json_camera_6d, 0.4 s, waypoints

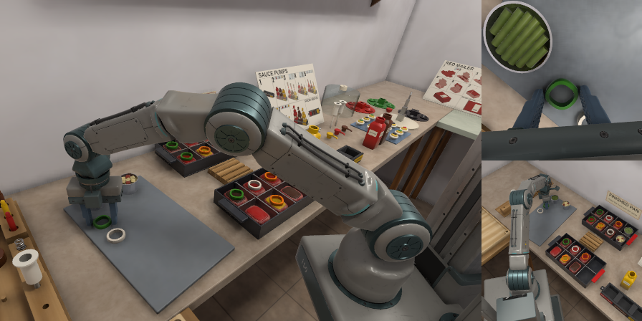R -352 150 733, -12 84 53, 97 -1 23, 48. Base. Camera 578, 12 -84 -53
{"arm": {"position": [-0.352, 0.150, 0.733], "rotation": [-0.196, -0.540, 0.819, 0.974, -0.009, 0.227], "gripper": 0.048}, "base": [0.000, 0.000, 0.000]}

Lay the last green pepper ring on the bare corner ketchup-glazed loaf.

{"arm": {"position": [-0.352, 0.149, 0.732], "rotation": [-0.209, -0.540, 0.816, 0.971, -0.013, 0.240], "gripper": 0.040}, "base": [0.000, 0.000, 0.000]}
